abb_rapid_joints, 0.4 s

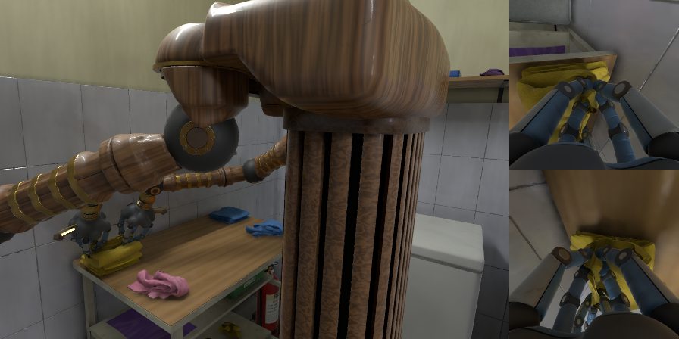R joints 32 65 -94 93 39 -68 -57, 813 -40 84, 50 11 -86, -53 83 -20, 11, tips 0 -15 180, 15 0 181, 1 16 181, -13 0 182. L joints 38 68 -96 92 47 -61 -66, 836 103 90, 49 -16 -86, 58 80 18, 6, tips 0 11 181, 14 -2 182, 1 -15 182, -12 1 181. Torso joints 381. Base. Camera -287 607 592, 57 -80 -17, -81 -59 3
T_ROB_R: MoveAbsJ [32.2,64.7,-94.2,93.3,39.2,-68.3,-57.4], vmax, fine, tool0;
T_ROB_R: g_MoveTo 11.4;
T_ROB_R: Set_thumb [0.0,-15.4,180.5];
T_ROB_R: Set_index [14.9,0.2,180.8];
T_ROB_R: Set_middle [1.3,15.6,181.5];
T_ROB_R: Set_ring [-13.2,0.0,181.8];
T_ROB_L: MoveAbsJ [38.3,68.3,-96.4,91.8,46.9,-60.8,-66.4], vmax, fine, tool0;
T_ROB_L: g_MoveTo 6.4;
T_ROB_L: Set_thumb [0.0,10.7,180.6];
T_ROB_L: Set_index [14.0,-1.9,182.1];
T_ROB_L: Set_middle [1.1,-15.3,181.6];
T_ROB_L: Set_ring [-11.9,1.2,180.8];
Set_torso [381.4];
Set_base [0.0,0.0,0.0];

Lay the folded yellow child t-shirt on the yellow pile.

T_ROB_R: MoveAbsJ [31.9,64.6,-94.1,92.2,39.3,-67.6,-57.9], vmax, fine, tool0;
T_ROB_R: g_MoveTo 24.3;
T_ROB_R: Set_thumb [0.0,-28.4,179.4];
T_ROB_R: Set_index [27.0,0.2,178.8];
T_ROB_R: Set_middle [0.4,26.6,178.4];
T_ROB_R: Set_ring [-28.3,0.0,179.7];
T_ROB_L: MoveAbsJ [37.7,68.1,-96.3,90.5,46.9,-60.3,-66.9], vmax, fine, tool0;
T_ROB_L: g_MoveTo 24.1;
T_ROB_L: Set_thumb [0.0,26.8,179.6];
T_ROB_L: Set_index [29.0,0.1,180.1];
T_ROB_L: Set_middle [0.0,-27.3,178.6];
T_ROB_L: Set_ring [-31.0,0.2,181.7];
Set_base [0.1,0.1,0.0];
